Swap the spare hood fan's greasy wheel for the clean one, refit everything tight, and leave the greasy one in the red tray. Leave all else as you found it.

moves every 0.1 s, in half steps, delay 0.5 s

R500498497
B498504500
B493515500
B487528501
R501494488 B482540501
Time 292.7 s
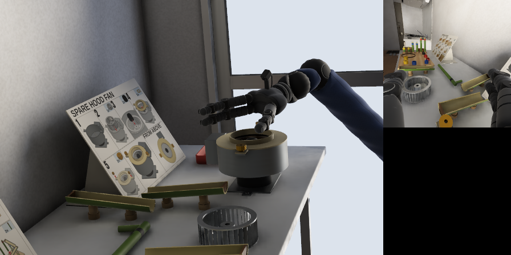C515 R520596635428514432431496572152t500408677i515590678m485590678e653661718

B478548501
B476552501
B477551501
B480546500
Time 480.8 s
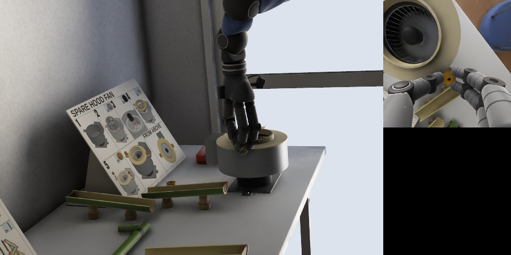C515 R524612641500600500525500403012t500483676i515517677m485517677e618499689

R502498494500596500500t500509496e497518508
R502498494500594500500i500493498m500494498
R501496496501584498500e495512504
R501496496501552498500t500511496m500494498e498498499
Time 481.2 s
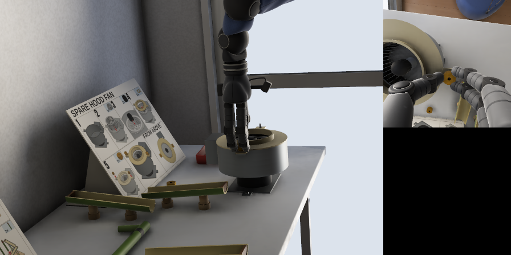C515 R524612641500600500456500410012t500483676i515517677m485517677e618503691

R501498496500520500500t500507497i500495498m500496498e502488494
R500498497500506500500t500502499i500499499m500499499e505484493
R500496497500494500500t500499500i500501500m500501500e504474488
R500496497500460500500t500498500i500503500m500502500e503468485
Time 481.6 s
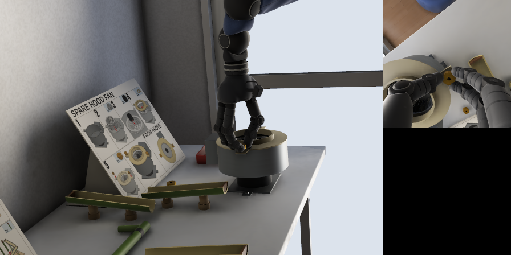C515 R525612640500600500408500461012t500482676i515517677m485517677e617505693

R500496500500428500500t500497500i500504500m500504500
R500498500500414500500t500494500i500506500m500506500e503484492
R500498500500408500500t500492500i500506501m500509501
R498496499500406500500t500494500e501484491
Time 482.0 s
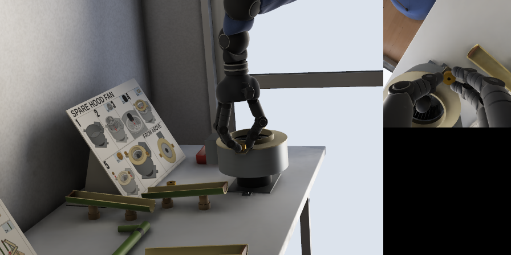C515 R525612640500600500403500476014t500481676i515518677m485517677e618501690

R498496499500408500500m500503501
R500496497500410500500e502500501
R500498497500410500500i500501500
R498498499500406500500
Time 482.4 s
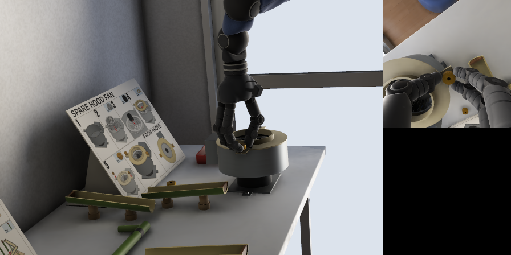C515 R524612640501600500428500430023t500476676i515523677m485522677e618496687

R498496496500406500500e500484490
R499498494500404500500
R499496494500404500500e499482487
R500496497500404500500
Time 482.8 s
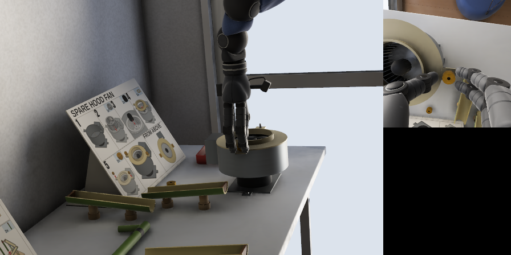C515 R524612641500600500489500401032t500472676i515526678m485527678e618494686

R498496496499402502500e500482486
R500498497500400500500
R501496496500402500500
R502496494500400500500e499480484
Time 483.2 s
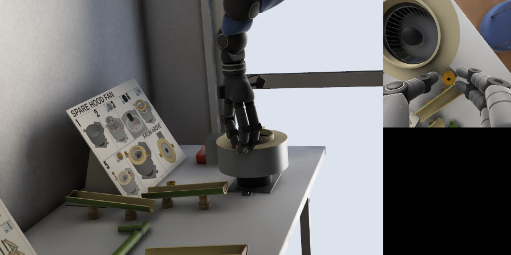C515 R524612640501600500557500418032t500472676i515526678m485526678e618490683

R502496494500398500500
R501496496500400500500e500478483
R501498496500402500500
R501496496499400502500e500478483
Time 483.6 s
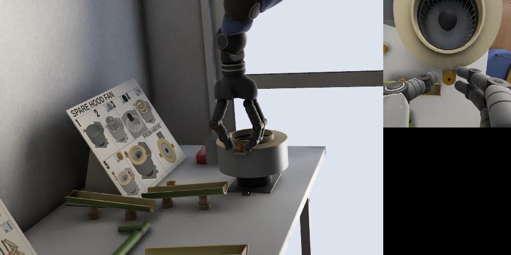C515 R523612640501600500597499477032t500472676i515526678m485526678e618485680

R502496497500400500500
R503496495500400500500
R503498495500398500500e499482480
R504496498500400500500t500506500i500495500m500495500
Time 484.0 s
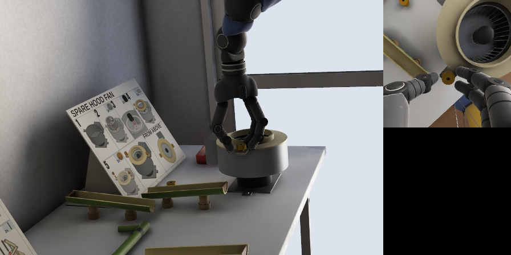C515 R523612640501600500587499549032t500472676i515526678m485526678e617480675

R504498498500400500500t500510500m500491500e499478477
R504496498500404500500t500505500i500495500m500496500
R502496497500434500500t500505500i500494500m500495500
R501498498500474500500t500501500i500499500m500499500
